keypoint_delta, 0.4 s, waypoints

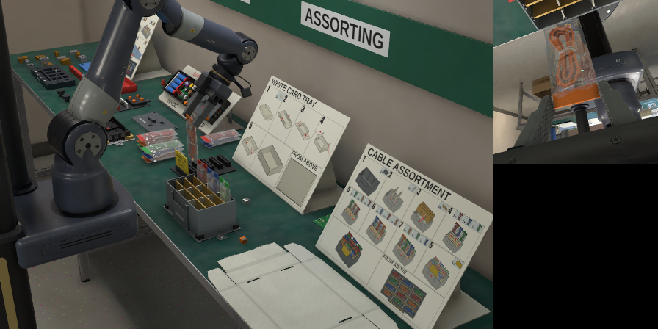R -147 705 1728, -59 77 -27, 45 4 -89, 55. Base. Camera 1000, 0 44 90, 100 0 0

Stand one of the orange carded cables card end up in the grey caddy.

R532566489497495487494490495 B500500500
